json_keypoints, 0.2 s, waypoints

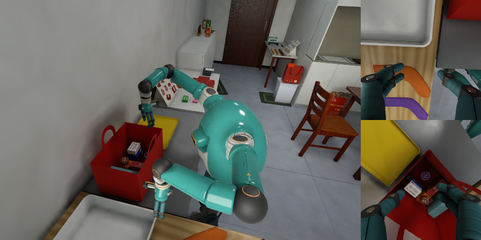R 438 -189 308, 1 0 -100, -42 91 0, 65, tips 0 -41 145, 12 40 147, -12 40 147. L 385 322 231, 0 0 -100, -40 -92 0, 68, tips 0 43 146, 12 -42 147, -12 -42 147. Base. Camera 410 779 986, -15 -81 -57, -99 16 3
{"right": {"points": [436.5, -189.5, 428.5, 455.6, -227.7, 308.6, 420.2, -151.0, 308.3], "thumb": [0.0, -41.4, 145.4], "index": [11.5, 40.2, 146.8], "middle": [-11.5, 40.2, 146.5]}, "left": {"points": [384.5, 322.3, 351.4, 367.5, 281.6, 231.5, 402.5, 362.1, 231.3], "thumb": [0.0, 42.9, 145.6], "index": [11.5, -42.0, 146.6], "middle": [-11.5, -41.9, 146.5]}, "base": [0.0, 0.0, 0.000]}

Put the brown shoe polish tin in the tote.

{"right": {"points": [407.4, -203.8, 464.3, 429.4, -240.8, 344.5, 386.5, -167.4, 344.1], "thumb": [0.0, -40.9, 145.5], "index": [11.5, 40.3, 146.8]}, "left": {"points": [384.4, 322.3, 351.1, 367.3, 281.5, 231.1, 402.5, 362.3, 231.0], "thumb": [0.0, 43.4, 145.2], "index": [11.5, -41.9, 146.6]}, "base": [-0.1, -0.1, 0.000]}
